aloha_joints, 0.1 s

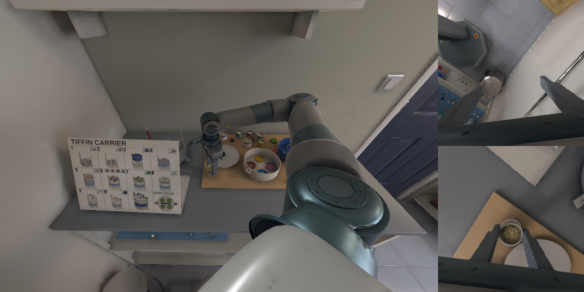R joints 78 68 -90 125 -100 84 -14, 464 -359 906, 0 0 -100, 95 -32 0, 49. L joints 61 127 -39 129 120 -99 12, 199 554 1193, 0 0 -100, 0 100 0, 128. Torso joints 729. Base. Head -45 41. Camera 112 -59 1462, 53 -53 -66, -70 -71 0
[1.072, 2.224, -0.689, 2.249, 2.103, -1.729, 0.202, 1.00, 1.367, 1.189, -1.565, 2.185, -1.739, 1.462, -0.239, 0.38, 0.729, 0.000, 0.000, 0.000, -0.778, 0.722]

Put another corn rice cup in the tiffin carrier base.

[1.075, 2.225, -0.696, 2.252, 2.099, -1.725, 0.202, 1.00, 1.439, 1.196, -1.519, 2.182, -1.650, 1.537, -0.248, 0.36, 0.731, 0.000, 0.000, 0.000, -0.777, 0.722]
